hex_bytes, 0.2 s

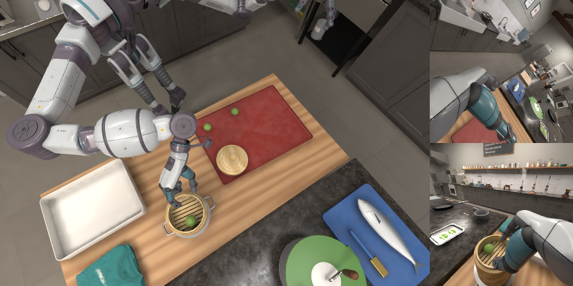R -100 744 110, 27 85 -45, -69 -16 -71, 31, tips 21 23 153, 21 93 155, 9 55 93. L 380 567 761, -28 32 -91, -94 -29 19, 119, tips 21 14 152, 30 -130 154, 6 -130 154. Base. Camera 996, 0 92 38, 100 0 0

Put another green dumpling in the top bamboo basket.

7236A879881477364FBDB800800800800800800800800800800800800800800800000800800800800800800800800800800800800
